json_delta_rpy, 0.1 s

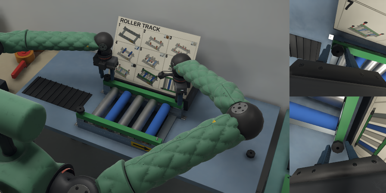R 786 -278 115, 0 -1 -100, 87 49 0, 45. L 783 98 115, 0 0 -100, 9 -100 0, 44. Base. Camera -390 -682 1322, 65 32 -69, 43 -90 -1

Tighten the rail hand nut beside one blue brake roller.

{"right": {"position": {"x": -0.7, "y": 0.2, "z": 0.3}, "rotation": {"roll": 0.2, "pitch": 0.0, "yaw": 11.1}}, "left": {"position": {"x": -0.4, "y": 0.5, "z": 0.4}, "rotation": {"roll": 0.0, "pitch": 0.0, "yaw": 11.6}}}
